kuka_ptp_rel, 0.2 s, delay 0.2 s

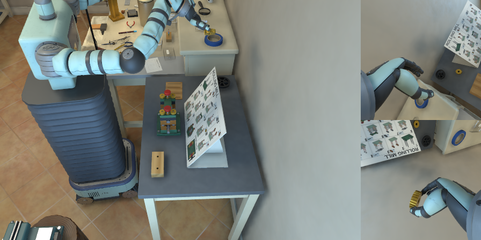R joints 90 40 -49 81 73 -112 -20, 644 -186 539, 65 -74 -20, 48 59 -65, 21, tips 12 17 104, 13 63 105, 6 38 53. L joints 81 51 -45 76 105 -92 37, 607 177 447, 1 0 -100, -86 51 -1, 48, tips 13 -9 104, 17 -69 106, 4 -70 105. Torso joints 339. Base. Camera 377 -1126 1113, 10 65 -75, 99 -16 0

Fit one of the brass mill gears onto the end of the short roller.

R: PTP_REL {A1 -0.87, A2 -0.08, A3 -0.25, A4 1.03, A5 0.87, A6 -0.73, A7 0.48}
R: GRIP(6.9)
L: PTP_REL {A1 0.02, A2 -0.11, A3 -0.01, A4 -0.22, A5 -0.03, A6 0.02, A7 -0.13}
L: GRIP(48.5)
